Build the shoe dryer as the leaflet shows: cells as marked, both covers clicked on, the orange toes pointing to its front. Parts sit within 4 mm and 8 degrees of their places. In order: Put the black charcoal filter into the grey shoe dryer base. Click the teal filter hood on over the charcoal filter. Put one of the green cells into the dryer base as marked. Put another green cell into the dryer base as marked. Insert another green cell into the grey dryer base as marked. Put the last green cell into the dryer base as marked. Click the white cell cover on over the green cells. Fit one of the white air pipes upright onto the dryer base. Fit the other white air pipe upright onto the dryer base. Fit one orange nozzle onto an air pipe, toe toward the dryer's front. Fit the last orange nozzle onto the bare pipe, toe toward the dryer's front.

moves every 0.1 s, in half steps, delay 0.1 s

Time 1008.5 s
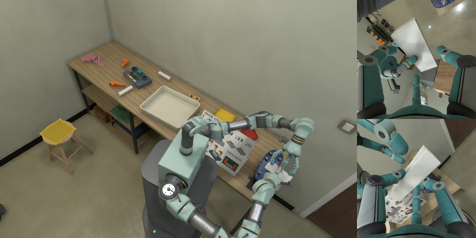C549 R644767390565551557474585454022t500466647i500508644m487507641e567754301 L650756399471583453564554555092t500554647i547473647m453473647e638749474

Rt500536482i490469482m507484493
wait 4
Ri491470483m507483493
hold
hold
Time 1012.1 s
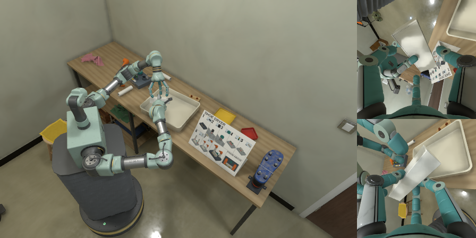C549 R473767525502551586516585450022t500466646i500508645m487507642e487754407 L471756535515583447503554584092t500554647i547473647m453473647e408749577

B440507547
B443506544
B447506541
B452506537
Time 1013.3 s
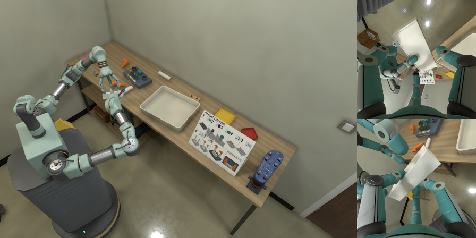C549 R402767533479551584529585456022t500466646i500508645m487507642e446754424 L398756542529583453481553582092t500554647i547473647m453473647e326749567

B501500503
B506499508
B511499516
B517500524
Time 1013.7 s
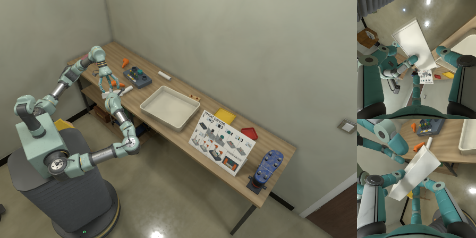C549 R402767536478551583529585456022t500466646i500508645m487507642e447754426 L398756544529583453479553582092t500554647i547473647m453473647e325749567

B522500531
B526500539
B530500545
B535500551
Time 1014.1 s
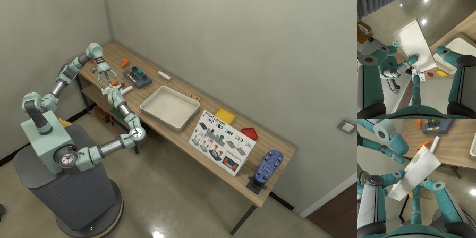C549 R399767549470551581534585459022t500466646i500508645m487507642e454754442 L393756557534583456471553579092t500554647i547473647m453473647e319749572

B539500557
B543500562
B546500567
B548501571
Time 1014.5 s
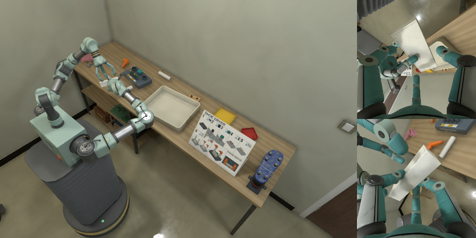C549 R390767574454551573541585467022t500466646i500508645m487507642e465754483 L382756581542583464456553572092t500554647i547473647m453473647e306749581

B551501574
B553501577
B554501580
B555502581
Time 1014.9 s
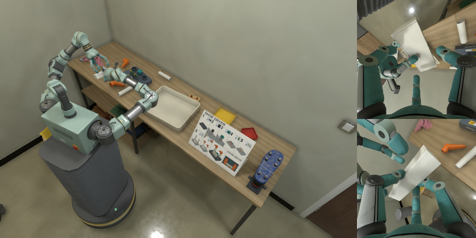C549 R375767597441551563547585476022t500466646i500508645m487507642e467754517 L367756602548583473443553562092t500554647i547473647m453473647e294749587

B556502581
B556501581
B555501581
B554501580
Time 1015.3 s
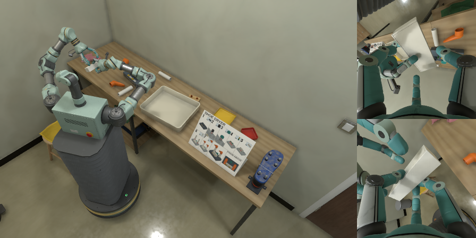C549 R352767620427551546551585487022t500466646i500508645m487507642e460754564 L342756623553583485429553546092t500554647i547473647m453473647e275749590

B553501577
B551501574
B548501571
B545501567
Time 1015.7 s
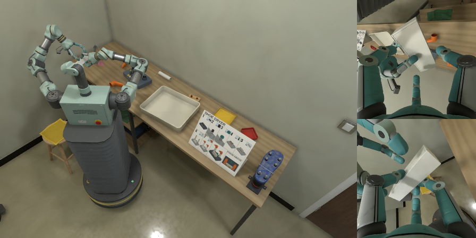C549 R322767637418551527553585501022t500466646i500508645m487507642e438754616 L312756638555583499420553527092t500554647i547473647m453473647e253749589

B542501562
B539500556
B535500550
B530500544
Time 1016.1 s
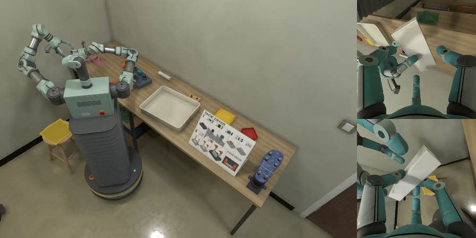C549 R302767644415551514552585509022t500466646i500508645m487507642e422754638 L292756643555583507417554515092t500554647i547473647m453473647e243749586

B526500538
B521499531
B516499524
B511499516
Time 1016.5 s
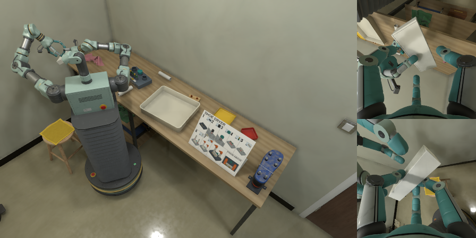C549 R288767647414551505551585514022t500466646i500508645m487507642e407754655 L278756645554583513416554506092t500554647i547473647m453473647e234749583

B506500509
hold
hold
hold
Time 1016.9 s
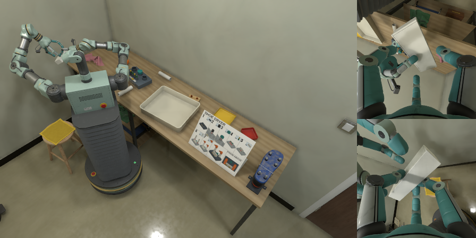C549 R285767647414551503551585516022t500466646i500508645m487507642e402754659 L275756645553583514416553504092t500554647i547473647m453473647e232749582

hold
hold
E499500
Ri494471486m508482491 E488501
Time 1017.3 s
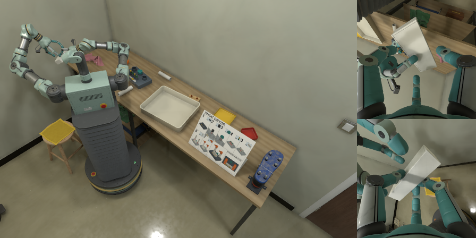C549 R285767647414551503551585515022t500466646i500508645m487507642e402754659 L275756645553583514416553504092t500554647i547473647m453473647e232749582

E466504
E438508
E408512
E381516
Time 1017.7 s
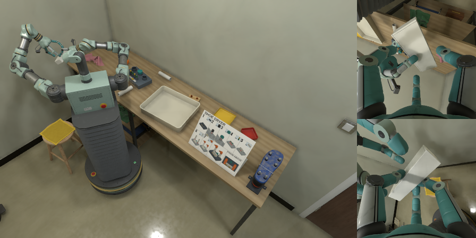C549 R285767647414551503551585516022t500466646i500508645m487507642e402754659 L275756645553583514416553504092t500554647i547473647m453473647e232749582

E358519
E342521
E332522
E329522
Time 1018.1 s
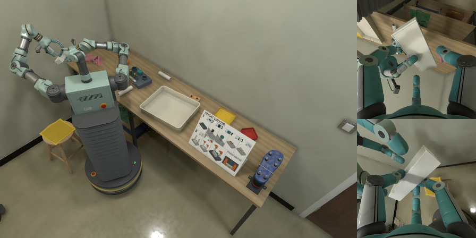C549 R285767647414551503551585516022t500466646i500508645m487507642e402754659 L275756645553583514416553504092t500554647i547473647m453473647e232749582

E334522
E346520
E364518
E388515
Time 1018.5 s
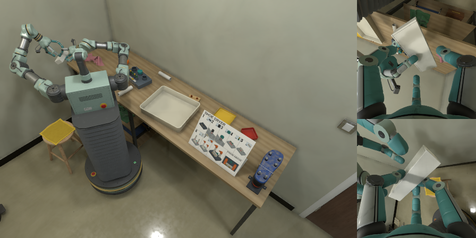C549 R285767647414551503551585516022t500466646i500508645m487507642e402754659 L275756645553583514416553504092t500554647i547473647m453473647e232749582

E417511
E449507
hold
hold
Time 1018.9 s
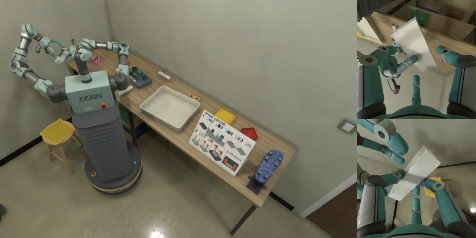C549 R285767647414551503551585516022t500466646i500508645m487507642e402754659 L275756645553583514416553504092t500554647i547473647m453473647e232749582

hold
hold
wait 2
R531506506503498495500 L477500484
R559518517506496490500 L450506468502502501500
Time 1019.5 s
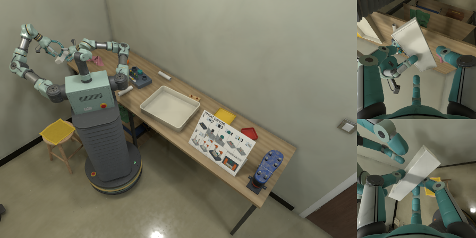C549 R285767647414551503551585516022t500466646i500508645m487507642e402754659 L275756645553583514416553504092t500554647i547473647m453473647e232749582

R592530526510494483500 L423520447508508508500
R610536532511492478500 L413534433514516515500
R620538535513488473500 L414550422518522520500
R622540537512486470500 L422562420519526524500
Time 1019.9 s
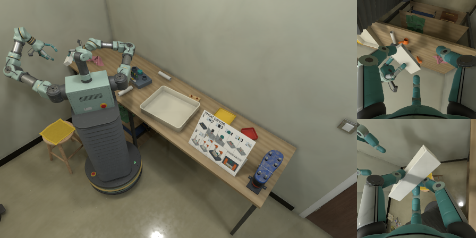C549 R300773652420559503558578522022t500466646i500508645m487507642e414753659 L262761636550585516413549512092t500554647i547473647m453473647e226750572

R622542537514486467500 L435578421517528524500
R623542539514486467500 L444590424517528524500
R623542539512484470500 L459598435517528524500
R623540539512484470500 L471600448515526523500
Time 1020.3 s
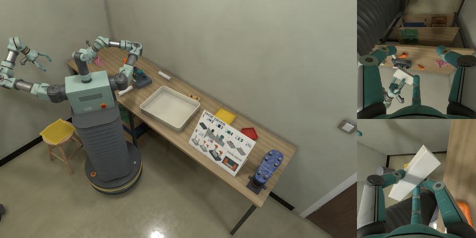C549 R322781659432573502569564534022t500466646i500508645m487507642e429750657 L249775623540590519411534531092t500554647i547473647m453473647e219756554

R623540539512482468500 L486586464512522520500
R623542539510482468500 L495566481508516514500
R623542539510482468500 L500536492505510509500
R623542539508482469500 L503516497
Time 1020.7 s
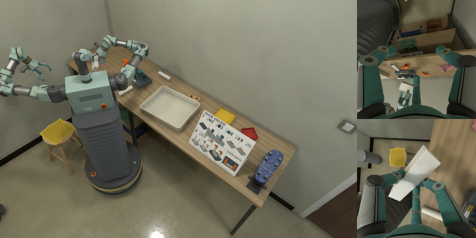C549 R346790667448586501576546546022t500466646i500508645m487507642e445749652 L246790617533592520413521544092t500554647i547473647m453473647e217763541

R623542539508482469500
R622542537508480469500
R622542537507480467500 L501496498
R620542537506480467500
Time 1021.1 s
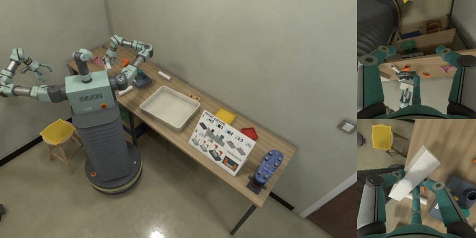C549 R365797673463593500577531556022t500466646i500508645m487507642e452748648 L246791617532593520413520545092t500554647i547473647m453473647e217763541

R621540539506480467500
R620542537504480468500e524488483
R621542539504478468500
R620542537502478470500
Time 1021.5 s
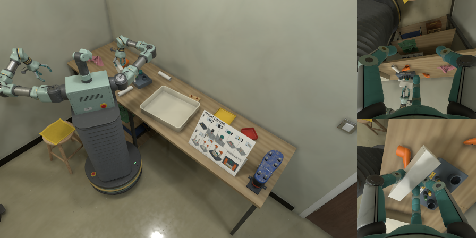C549 R389806681484599499573513567022t500466646i500508645m487507642e459746644 L246791617532593520413520545092t500554647i547473647m453473647e217763541

R616540536500480471500
R609538534501484475500
R588532527500488479500
R565524519500490485500
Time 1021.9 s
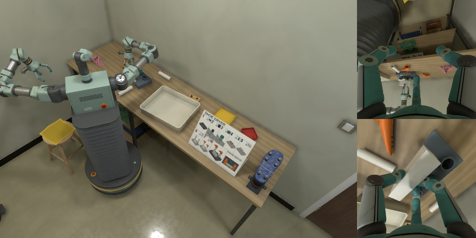C549 R408813687499600498567502574022t500466646i500508645m487507642e462747642 L246791617532593520413520545092t500554647i547473647m453473647e217763541

R538512510
hold
hold
hold
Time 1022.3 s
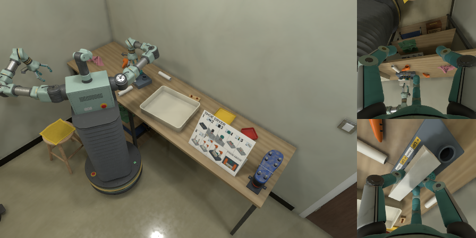C549 R413815689503600498565500576022t500466646i500508645m487507642e463747641 L246791617532593520413520545092t500554647i547473647m453473647e217763541

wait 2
R498498499 L499498498
R497498497
hold
L499498498
R499496498
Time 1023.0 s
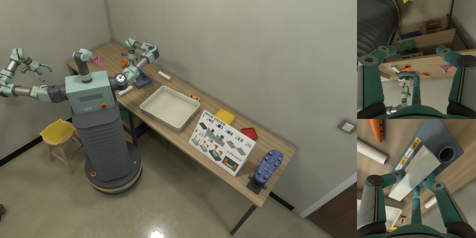C549 R413815688503600498565500576022t500466646i500508645m487507642e463747641 L246791617532593520413520545092t500554647i547473647m453473647e217763541

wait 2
R501506498502500499500
R499516498501502498500
R501524498
R499524498
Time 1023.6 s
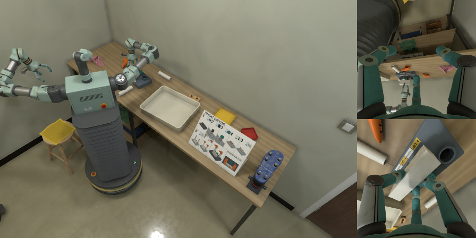C549 R413817688503600499565499576022t500466646i500508645m487507642e462748642 L246791617532593520413520545092t500554647i547473647m453473647e217763541

R502524499502500499500
R501524498
R501524498
R499522498
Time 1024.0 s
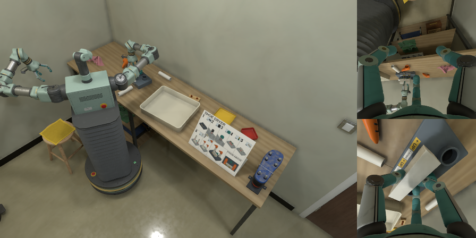C549 R413821689504600499566498575022t500466646i500508645m487507642e462750642 L246791617532593520413520545092t500554647i547473647m453473647e217763541

R501524498
R501522498
R502514499
R501506498
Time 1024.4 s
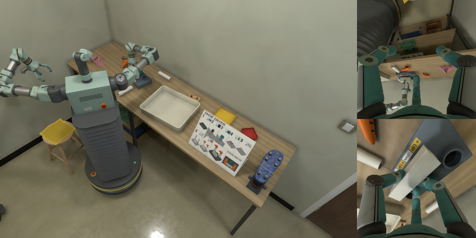C549 R413826689504600499566498575022t500466646i500508645m487507642e462752643 L246791617532593520413520545092t500554647i547473647m453473647e217763541

hold
hold
hold
R499510498
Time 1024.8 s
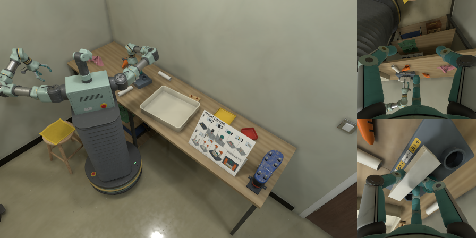C549 R413827689504600499566498575022t500466646i500508645m487507642e462752643 L246791617532593520413520545092t500554647i547473647m453473647e217763541

R499522498
R500532500
R502534499
R501534498
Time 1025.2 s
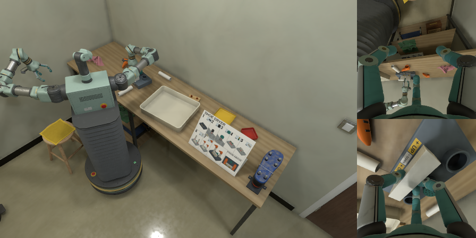C549 R413831689504600499566498575022t500466646i500508645m487507642e462754643 L246791617532593520413520545092t500554647i547473647m453473647e217763541

R501538498
R503538497t500534486i475477472m521488485
R503536497
hold
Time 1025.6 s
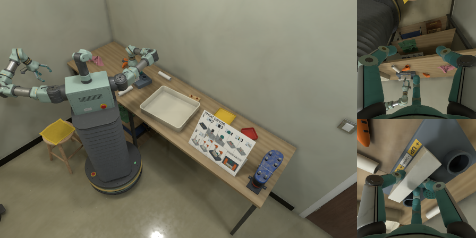C549 R412832689503600500565498576022t500467645i498509643m487508641e461755644 L246791616532592521413520545092t500554647i547473647m453473647e217763541

hold
hold
R506522498
R506510498
R506500498
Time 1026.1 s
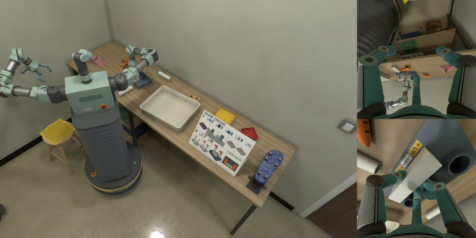C549 R412832688502600499565499576023t500468645i497510643m487509641e461756644 L245791617532592520413520545092t500554647i547473647m453473647e217764542

R506492498
R506490498
hold
hold
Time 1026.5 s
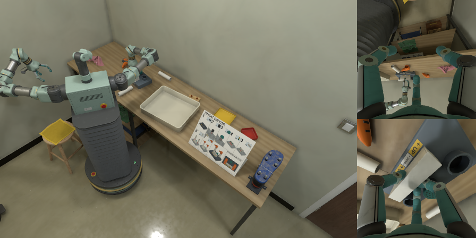C549 R412831688503600498565499576022t500468646i498510644m487509641e462755643 L246791618532593520413520545092t500554647i547473647m453473647e217763541

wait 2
Rt500525490i481481480m516489489
Rt500509498i493493495m506496497
Rt500499500i501500500m499500500
Rt500498500i502501500m498501500
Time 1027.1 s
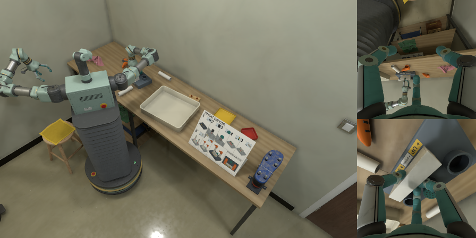C549 R412831688503600499565499576024t500466646i499510644m487509642e462755643 L246791617532593520413520545092t500554647i547473647m453473647e217763541

Rt500498500i502501500m497501500
Rt500498499i503502499m497502500
Rt500489500i520507501m486508503
Rt500484500i531510502m483509504
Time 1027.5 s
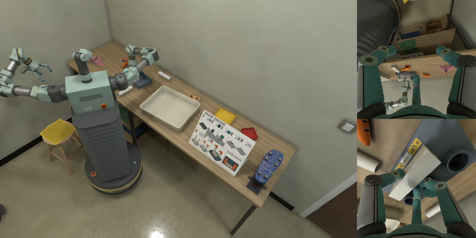C549 R413831689504600499566498575029t500463646i501512644m484510642e462754643 L246791617532593520413520545092t500554647i547473647m453473647e217763541

Rt500489500i529508502m484508503
Rt500499500i519505501m490505502
Rt500506500i509502500
Rt500507500
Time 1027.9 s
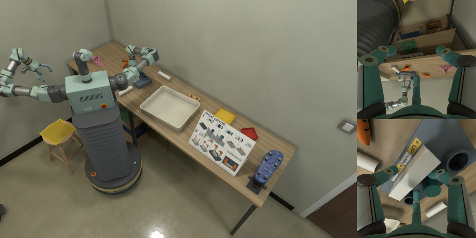C549 R413831689504600499566498575068t500451646i533521646m466520646e462754643 L246791617532593520413520545092t500554647i547473647m453473647e217763541

Rt500507500i502500500
Rm499500500
hold
hold
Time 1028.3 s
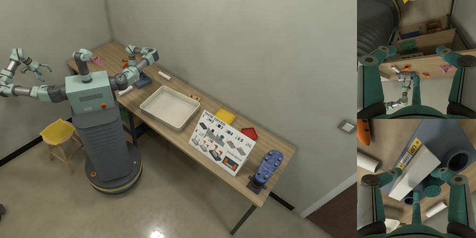C549 R413831689504600499566498575066t500458646i535521646m465520647e462754643 L246791617532593520413520545092t500554647i547473647m453473647e217763541

R499470498t500496500i504502500m496502500
R504444499t500495500i505502500m495503500
R527426507i504502500
R556432514
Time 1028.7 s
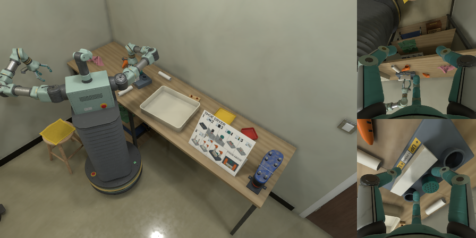C549 R413825689504600500565498576073t500455646i539522646m461522647e462753643 L246791617532593520413520545092t500554647i547473647m453473647e217763541

R587458524502500499500
R606486529503500497500
R617510532505500496500
R617522532507500496500
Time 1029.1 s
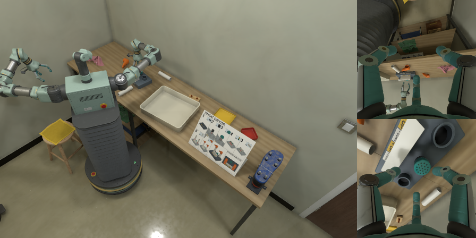C549 R430819694505600501566496575076t500454646i540523646m460523647e469750637 L246791617532593520413520545092t500554647i547473647m453473647e217763541

R615528533507500496500
R614532531507500496500
R614534529507500496500
R614536529507498496500
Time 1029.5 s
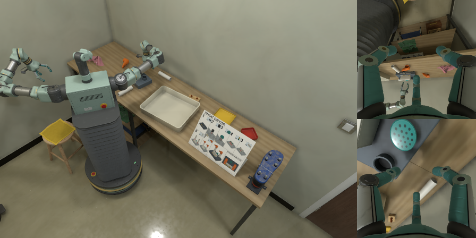C549 R450825700506600505565492575076t500454646i540523646m460523647e474754633 L246791617532593520413520545092t500554647i547473647m453473647e217763541

R611538527507498496500
R611540527507500496500
R606542525507500496500
R600540522
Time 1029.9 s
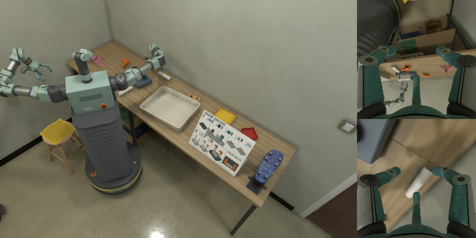C549 R467832705508599508565489575076t500454646i540523646m460523647e476757632 L246791617532593520413520545092t500554647i547473647m453473647e217763541

R580534517
R558524513504500499500
R533512507
hold
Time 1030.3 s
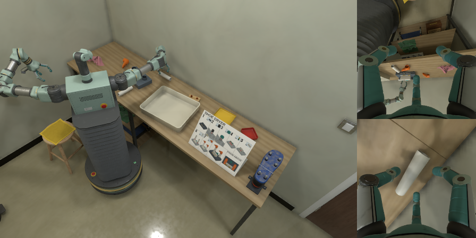C549 R482838708509599510565486575076t500454646i540523646m460523647e474762633 L246791617532593520413520545092t500554647i547473647m453473647e217763541

hold
hold
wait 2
R498500492500502500500
R497506488
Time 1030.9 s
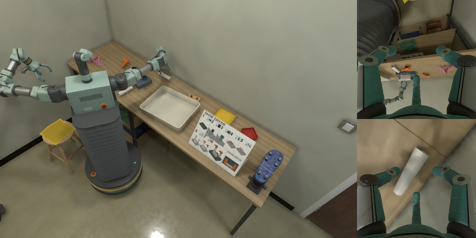C549 R482838708509599511565486575076t500454646i540523646m460523647e474762633 L246791617532593520413520545092t500554647i547473647m453473647e217763541

R497522490500502500500
R501536496
R502544501
R503544503
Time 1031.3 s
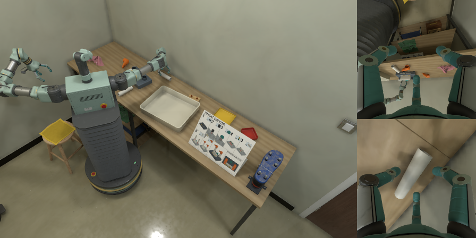C549 R482844708509599510565486574076t500454646i540523646m460523647e474765634 L246791617532593520413520545092t500554647i547473647m453473647e217763541

R502538501
R504530499
R502518499
hold
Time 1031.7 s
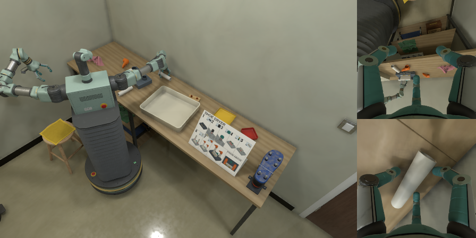C549 R483850708509599510565486574076t500454646i540523646m460523647e472768635 L246791617532593520413520545092t500554647i547473647m453473647e217763541

hold
hold
Rt500511500i493496500m507496500
Rt500516500
Rt500513500
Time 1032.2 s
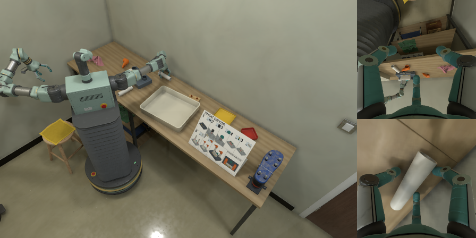C549 R483851709509599511565486574068t500460647i537521646m463521647e472768636 L246791617532593520413520545092t500554647i547473647m453473647e217763541

hold
Rt500503500
Rt500504500i498498500m502499500
Rt500505499i497498500m503498500
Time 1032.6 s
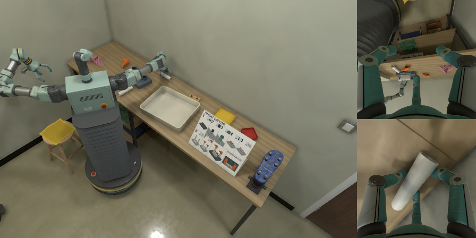C549 R483850708509599511565486574057t500469647i533520647m466520647e472768636 L246791617532593520413520545092t500554647i547473647m453473647e217763541

Rt500506499i496497501m504497500
Ri495496500m504496499
Rt500505498i495495500m504495499
Ri496495498m504494498
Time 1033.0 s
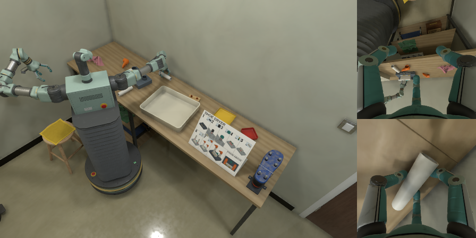C549 R483850709509599511565486574054t500470647i532519648m468520647e472768636 L246791617532593520413520545092t500554647i547473647m453473647e217763541

hold
hold
R499486496 L506496500502502501500t500496500i497502500m503502500
R499474496 L514494505505506503500t500489500i490506500m510506500
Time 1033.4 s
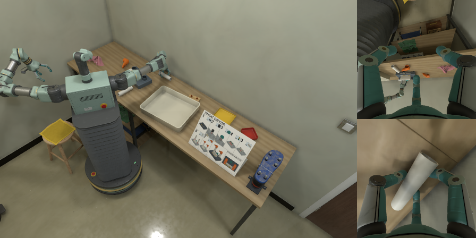C549 R483850708509599511565486574053t500469647i531518647m468518646e472768636 L246791617532593520413520545092t500554647i547473647m453473647e217763541

R499456496e502472501 L524490512507512504500t500488500
R493440496498502501500e501464498 L534488518509516504500t500488500i490506500m510506500
R466428491494512508500 L547486527512522505500t500497499i496503499m504502499
R431424484488524516500 L559484532515526508500t500487497i483510495m517510495
